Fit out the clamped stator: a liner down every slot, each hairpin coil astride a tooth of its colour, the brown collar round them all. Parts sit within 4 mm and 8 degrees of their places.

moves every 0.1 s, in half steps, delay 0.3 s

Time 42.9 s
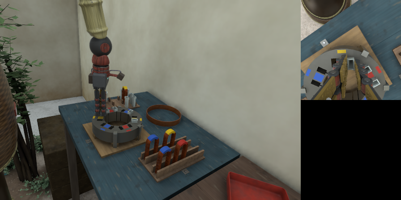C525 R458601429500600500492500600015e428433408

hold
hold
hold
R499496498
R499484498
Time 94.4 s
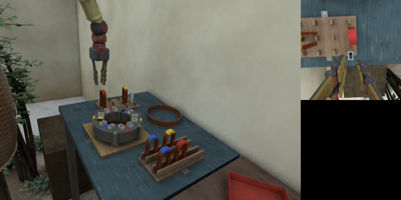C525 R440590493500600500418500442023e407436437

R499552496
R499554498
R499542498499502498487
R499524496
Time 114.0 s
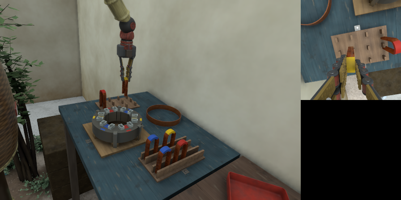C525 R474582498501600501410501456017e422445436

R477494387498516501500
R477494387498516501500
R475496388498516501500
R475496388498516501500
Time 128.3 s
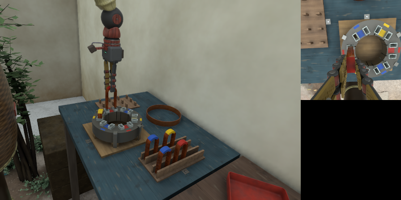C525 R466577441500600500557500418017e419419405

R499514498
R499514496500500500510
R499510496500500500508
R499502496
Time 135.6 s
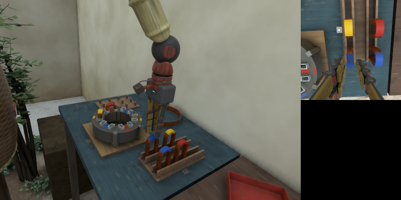C525 R515592387500600500557500418025e450439375

R496500499
hold
hold
R498494501
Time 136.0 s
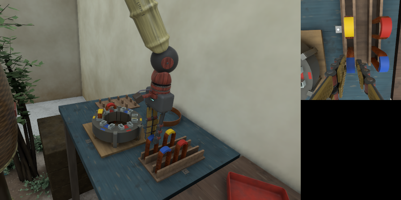C525 R515598387500600500558500418020e452444376

R498482501
R496462501
R496428501
R491404503500504500500
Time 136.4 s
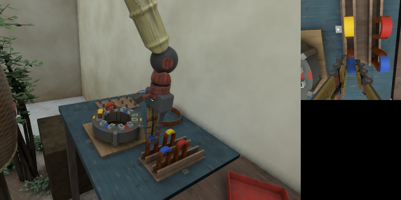C525 R515599387500600500558500418017e453444376

R478400510500514500500
R464420517500522500500
R451450524500530500500
R444476527501536502500
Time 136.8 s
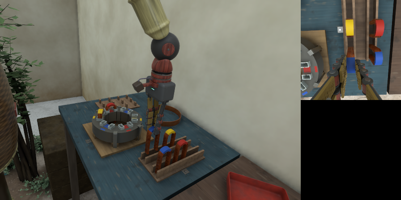C525 R514586387500600500557500418017e448435375

R442490527501538502500
R442494527500538500500
R439496526500538500500
R440494528500536500500
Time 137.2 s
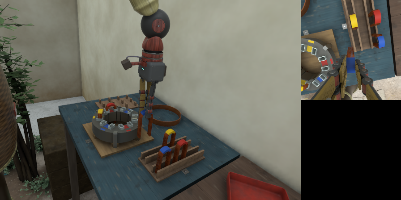C525 R505575391501600500538500408017e439424377

R440494528501536502500
R440494528501538502500
R442494527500538500500
R439496526500538500500
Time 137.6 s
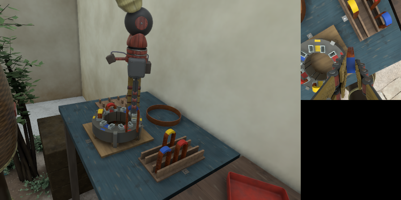C525 R493575397501600500511500401017e433420381

R439496526501538502500
R443494525501536502500
R451496522501530502500
R459500517500524500500
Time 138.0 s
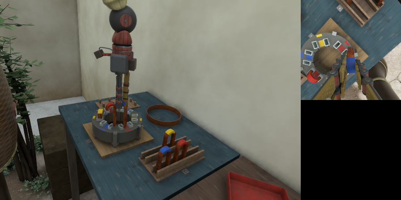C525 R480575403501600500483500401017e427416384

R474498509500516500500
R489496504502508499500
hold
R499496498501500502500
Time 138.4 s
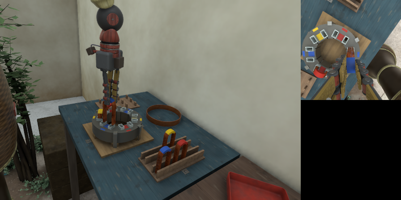C525 R470576408501600500461500408017e422414388

hold
hold
R497498499
R497500497
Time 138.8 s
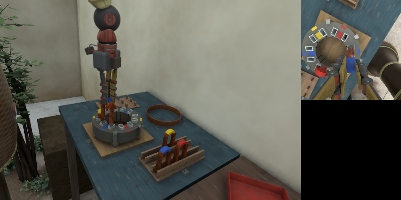C525 R469576409500600500458500409017e422414388

R499504496
R499504498
R499508498
R499510498
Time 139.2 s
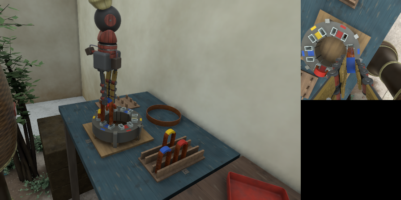C525 R468577409500600500458500409017e422415388

R497514499
R496514499500500500510
R495508498501500502508
R497498497
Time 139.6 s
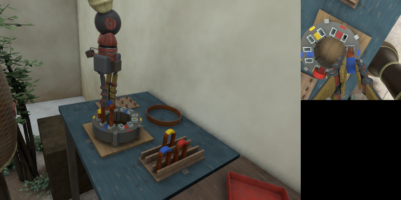C525 R469579409500600500458500409017e424416388

R497496497
hold
hold
hold
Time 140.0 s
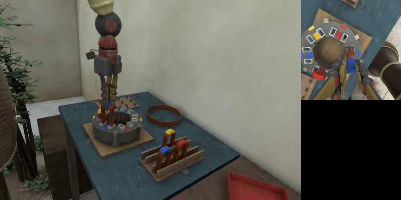C525 R469580409500600501458500409019e425417389

hold
hold
hold
hold
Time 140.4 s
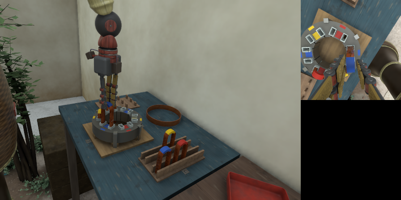C525 R469580409499600501458500409025e425417389

R497496499
R496496499
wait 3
R497484499
R497472499
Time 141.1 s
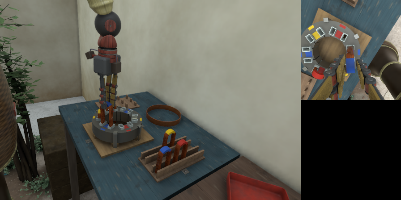C525 R468580409499600501458500409025e424417389

R497470499
R497478499500500500475
R503488501
R503496503499500498500
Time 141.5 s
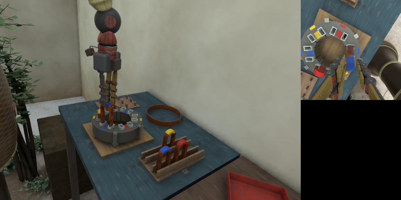C525 R468577409499600501458500409025e423415388

R504498505
R504496505
hold
hold
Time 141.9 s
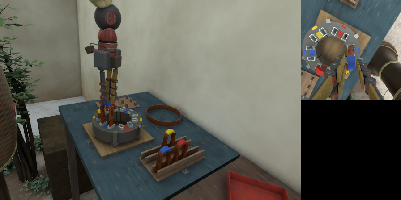C525 R469575409500600500458500409024e422414388

hold
hold
hold
hold
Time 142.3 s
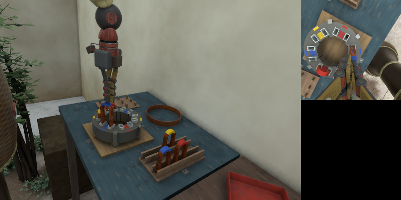C525 R469575410500600500458500409000e422414388

R497504499
R497512497
R497520497
R501524496
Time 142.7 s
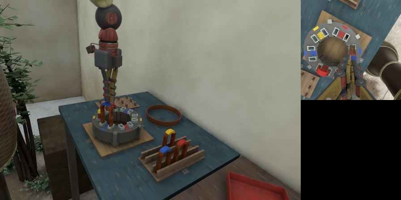C525 R469575410500600500458500409000e422414388

R498532494
R499536496
R497536497
R495536498
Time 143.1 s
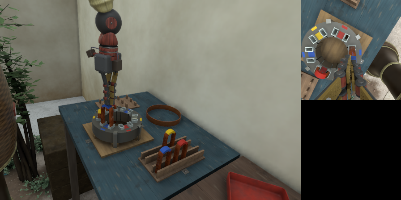C525 R469579410500600500458500409000e424416389

R493536498
R493536498
R495534498
R495532498
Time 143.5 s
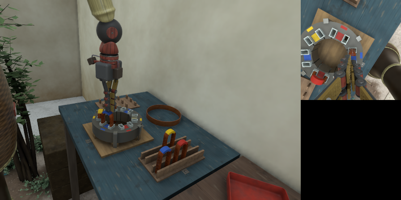C525 R470586410500600500458500409000e428421391

R495528498
R495522498
R495520498
R495522498
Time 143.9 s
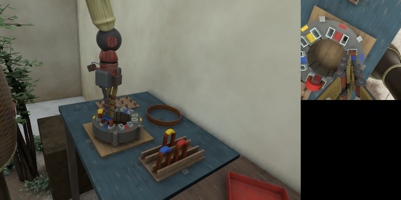C525 R470592410500600500458500409000e431426392

hold
hold
hold
R496494499500500500500
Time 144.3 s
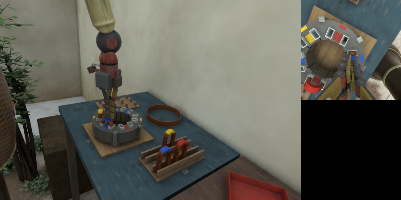C525 R470593409501600500458500409000e432427392

R497468497
R508452493501496497500
R515450484501490497500
R533470469500478500500
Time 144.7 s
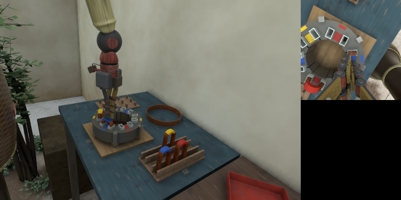C525 R470592410500600500458500409000e432427392

R557486458500468500525
R570498452499464503500
R574498450500462500500
R573498448500460500500
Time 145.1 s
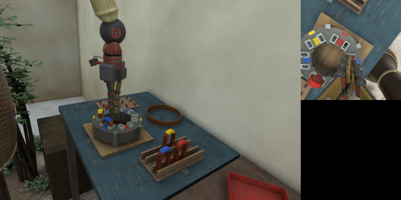C525 R476585405501600500469500405000e429421388

R568496448499460498500
R569494450499460498500
R569496450499460498500
R571496449497460499500
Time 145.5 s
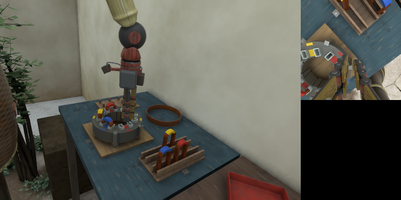C525 R492585395500600500497500400016e437425381

R570498452497460499500
R570496452499460498500
R568498452499462498500
R561502457499466498500
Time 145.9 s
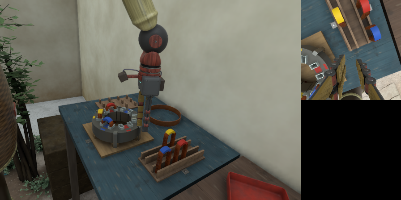C525 R507585384500600500526500404025e444430374

R549510463500470500500
R532512476499480498500
R515510488499490498500
R504504499
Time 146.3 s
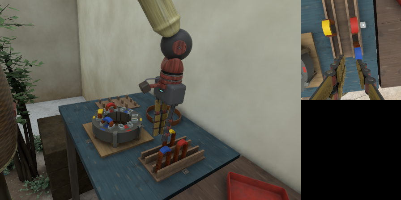C525 R522586374500600500551500414025e450437369

hold
hold
R497496499
R497498499
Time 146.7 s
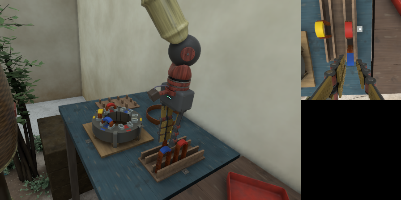C525 R525588372500600500557500418025e453441367

R497506499
R496516501
R494532502
R494542502500500500483
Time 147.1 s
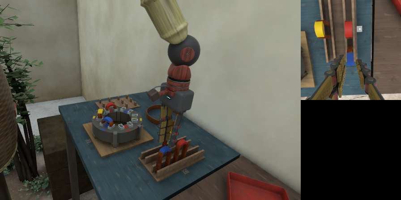C525 R525589372500600500557500418025e454441367

R496536499
R497518499499500498500
R497504499
R494500502
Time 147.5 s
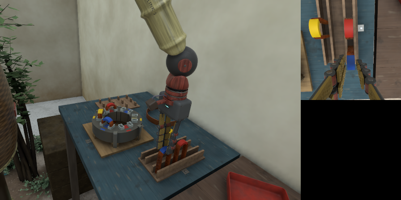C525 R525597372500600500557500418025e456446367

hold
hold
hold
hold
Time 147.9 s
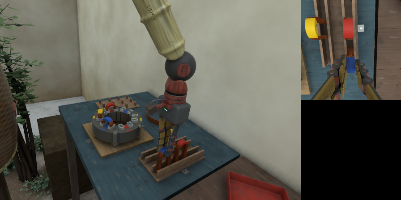C525 R525598372501600500557500418017e457448367

hold
R497490499
R497478499
R498450501
R496416501
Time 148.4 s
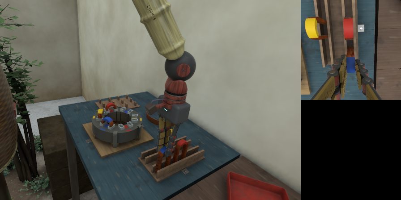C525 R525598372501600500557500418017e457448367

R491398512499506498500
R481404530500512500500
R468430552501520502500
R459460574501530502500
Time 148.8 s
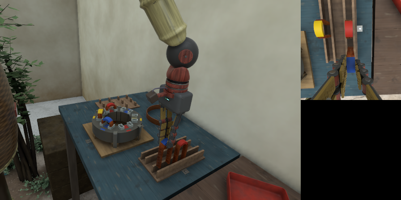C525 R525587372501600500557499418017e453441367

R450484586498536501500
R447494589498538501500
R445494590500538500500
R445494590502538499500
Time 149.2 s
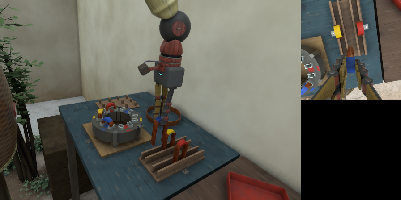C525 R518575384501600500541499409017e446430372

R444494588502538499500
R444496588503540501500
R447494589503540501500
R448494591500538500500
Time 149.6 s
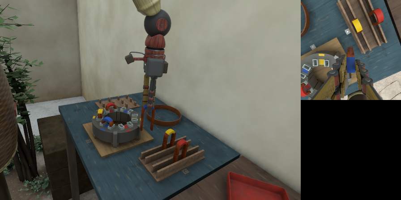C525 R507575404501600499514499401017e440426383

R447496589500538500500
R447496589502538499500
R451494583503536501500
R457496571503532501500
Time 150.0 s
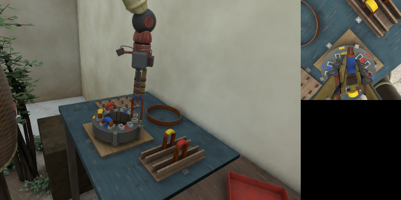C525 R495575423501600498485499401017e435424393

R470498551502522499500
R482498528500512500500
R493496509501506502500
R498496501
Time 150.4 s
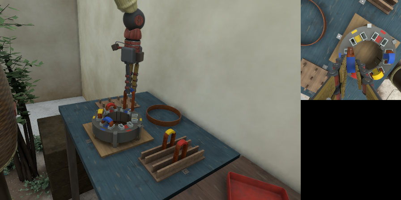C525 R486576440500600499461499408017e429424403

hold
hold
hold
R499498496
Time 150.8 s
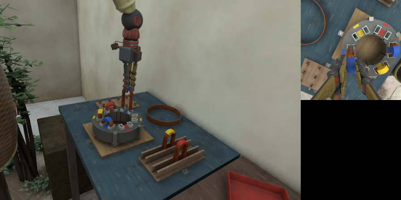C525 R484576443500600499457499409017e428425406

R501500496501500497500
R501502496
R501502496
R499508496
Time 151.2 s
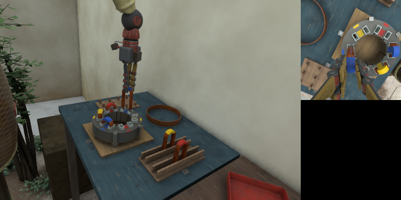C525 R484576442500600499458499409017e428425406

R499512496
R497514497
R499512498500500500510
R499506498500500500508
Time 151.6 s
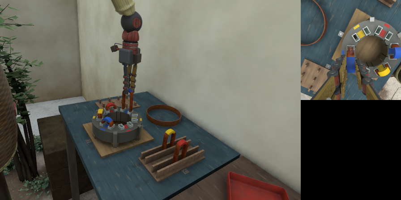C525 R484578442501600500458500409017e429426406

R499498496
R497494497
hold
hold
